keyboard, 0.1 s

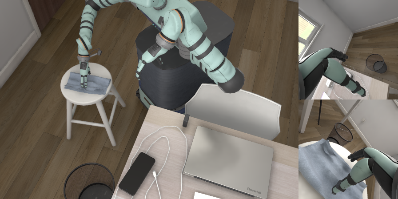R -340 1348 1030, 0 100 0, -15 0 -99, 81, tips 12 -7 104, 18 86 105, 3 87 106. L 2 836 684, 0 100 0, 81 0 59, 81, tips 13 10 103, 18 -89 104, 3 -90 105. Camera 1846, 0 83 55, 100 0 0

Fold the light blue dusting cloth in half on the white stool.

R> d1 q1 x2 thumb 0 3 0 index 0 -3 0 middle 0 -2 0
